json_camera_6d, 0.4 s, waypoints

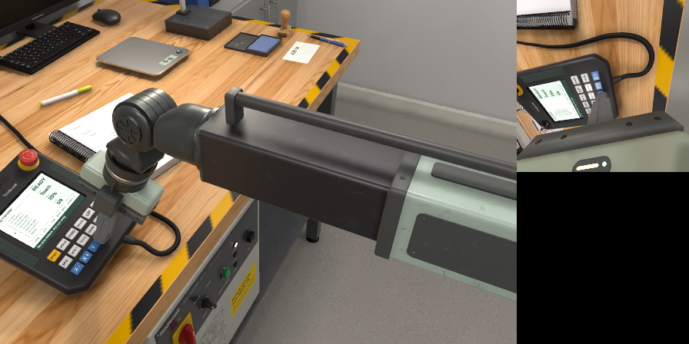R -250 99 769, -42 65 63, 85 53 3, 0. Camera 1514, 0 -76 -64
{"arm": {"position": [-0.250, 0.099, 0.769], "rotation": [0.315, -0.551, 0.773, 0.850, 0.526, 0.028], "gripper": 0.000}}

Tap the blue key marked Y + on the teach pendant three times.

{"arm": {"position": [-0.251, 0.103, 0.774], "rotation": [0.318, -0.560, 0.765, 0.870, 0.493, -0.001], "gripper": 0.000}}
